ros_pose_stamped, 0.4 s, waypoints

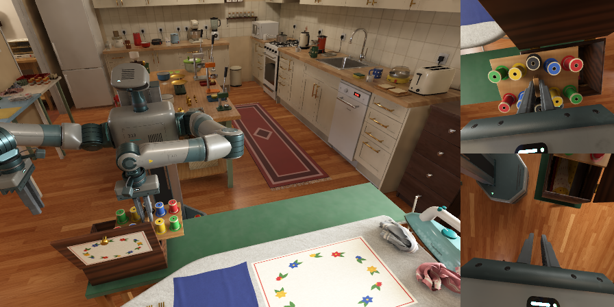R 455 -367 1036, 0 1 -100, 100 1 0, 20. L 552 -18 973, 0 0 -100, -3 -100 0, 13. Base. Camera 1237 111 1633, -81 22 -54, 27 96 -3
right_pose: {position: {x: 0.4547, y: -0.3674, z: 1.0356}, orientation: {x: -0.702, y: -0.712, z: -0.005, w: 0.003}}
right_gripper: {position: 0.0197}
left_pose: {position: {x: 0.5520, y: -0.0184, z: 0.9731}, orientation: {x: -1.000, y: 0.015, z: -0.002, w: 0.001}}
left_gripper: {position: 0.0135}
base: {forward: 0.0000, left: 0.0000, turn_left: 0.000}

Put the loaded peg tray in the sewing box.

right_pose: {position: {x: 0.4546, y: -0.3677, z: 1.0355}, orientation: {x: -0.702, y: -0.712, z: -0.005, w: 0.003}}
left_pose: {position: {x: 0.5508, y: -0.0997, z: 0.9631}, orientation: {x: -1.000, y: 0.015, z: -0.002, w: 0.001}}
left_gripper: {position: 0.0002}
